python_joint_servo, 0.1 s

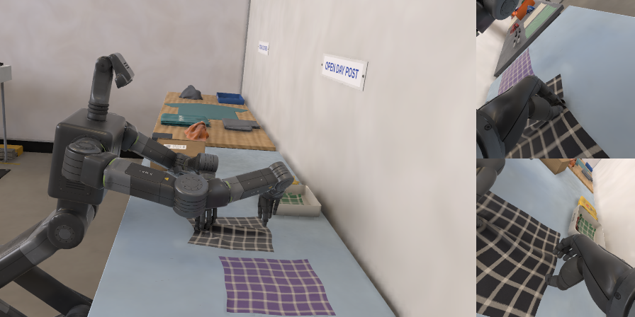R joints 88 19 -69 50 103 -79 -62, 624 -79 62, 0 0 -100, 1 100 0, 46, tips 15 16 124, 21 78 125, 4 77 125, -13 78 122, -28 80 109. L joints 66 17 -63 105 72 -76 -14, 404 -73 23, 0 0 -100, 0 100 0, 0, tips 15 -38 125, 20 -52 126, 5 -49 127, -13 -47 122, -28 -49 109. Torso joints 201. Base. Camera 352 -1455 674, 11 95 -28, 99 -9 10
right.servo_j([1.534, 0.327, -1.197, 0.878, 1.804, -1.384, -1.081])
right.gripper.move(0.046)
right.move_thumb(0.015, 0.016, 0.124)
right.move_index(0.021, 0.078, 0.125)
right.move_middle(0.004, 0.077, 0.125)
right.move_ring(-0.013, 0.078, 0.122)
right.move_little(-0.028, 0.080, 0.109)
left.servo_j([1.155, 0.293, -1.093, 1.826, 1.252, -1.330, -0.249])
left.gripper.move(0.000)
left.move_thumb(0.015, -0.038, 0.125)
left.move_index(0.020, -0.052, 0.126)
left.move_middle(0.005, -0.049, 0.127)
left.move_ring(-0.013, -0.047, 0.122)
left.move_little(-0.028, -0.049, 0.109)
torso.move(0.201)
base.move(0.000, 0.000, 0.000)

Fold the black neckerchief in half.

right.servo_j([1.512, 0.336, -1.198, 0.914, 1.799, -1.373, -1.080])
left.servo_j([1.138, 0.301, -1.101, 1.892, 1.229, -1.338, -0.184])
left.move_thumb(0.017, -0.064, 0.115)
left.move_index(0.019, -0.038, 0.120)
left.move_middle(0.005, -0.041, 0.122)
left.move_ring(-0.013, -0.048, 0.122)
